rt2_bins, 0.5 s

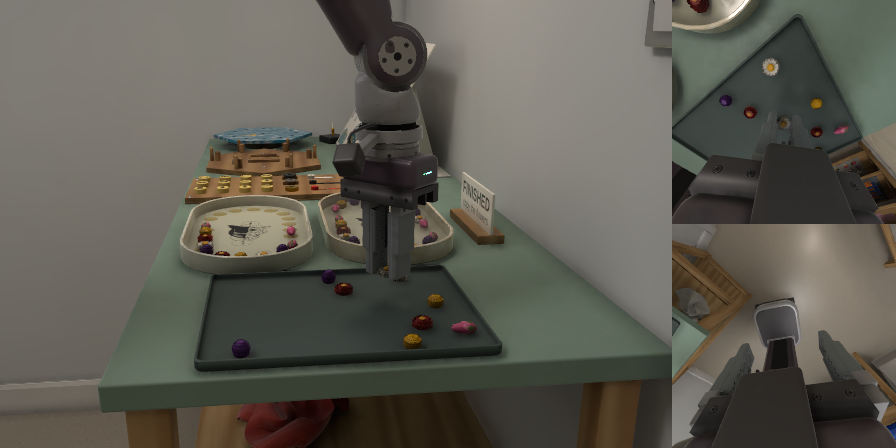R 333 -106 234, 0 0 -100, 0 -100 0, 94. L 442 458 50, 1 0 -100, 97 -24 1, 20. Base. Camera 708 -193 304, -43 86 -28, 89 45 -1

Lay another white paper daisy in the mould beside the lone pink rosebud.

0 128 128 128 128 128 128 0 65 176 131 128 127 181 205 128 128 128
